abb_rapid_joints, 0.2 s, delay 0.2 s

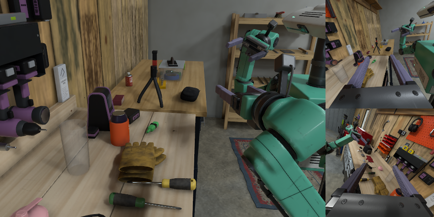R joints 34 43 43 138 -67 88 -14, 259 -138 380, 57 82 -7, 77 -50 40, 80. L joints 5 55 39 114 -41 83 -40, 314 205 352, 27 -96 -7, -96 -27 -4, 62. Torso joints 831. Camera 405 779 529, 11 -92 -37, -99 -13 1
T_ROB_R: MoveAbsJ [33.8,43.4,43.2,137.9,-66.9,87.9,-14.4], vmax, fine, tool0;
T_ROB_R: g_MoveTo 80.0;
T_ROB_L: MoveAbsJ [5.3,54.5,39.4,114.1,-41.3,83.5,-40.5], vmax, fine, tool0;
T_ROB_L: g_MoveTo 62.0;
Set_torso [831.1];

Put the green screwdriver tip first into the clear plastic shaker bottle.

T_ROB_R: MoveAbsJ [33.8,43.4,43.3,137.9,-66.8,88.0,-14.3], vmax, fine, tool0;
T_ROB_L: MoveAbsJ [7.6,61.0,22.4,106.3,-45.6,71.7,-42.0], vmax, fine, tool0;
